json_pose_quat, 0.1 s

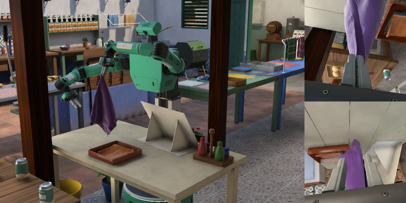R 613 -222 208, -12 73 -68, -99 -15 1, 30. L 570 -3 439, 43 -1 -90, 3 100 1, 2. Base. Camera 2298 1907 887, -74 -63 -24, -65 76 -1
{"right": {"position": [0.613, -0.222, 0.208], "rotation": [0.260, -0.693, 0.598, 0.308], "gripper": 0.030}, "left": {"position": [0.570, -0.003, 0.439], "rotation": [0.218, 0.015, 0.976, 0.000], "gripper": 0.002}, "base": [0.000, 0.000, 0.000]}

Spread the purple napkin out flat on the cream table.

{"right": {"position": [0.610, -0.221, 0.205], "rotation": [0.262, -0.691, 0.597, 0.310]}, "left": {"position": [0.570, -0.001, 0.441], "rotation": [0.215, 0.018, 0.977, 0.000], "gripper": 0.000}}
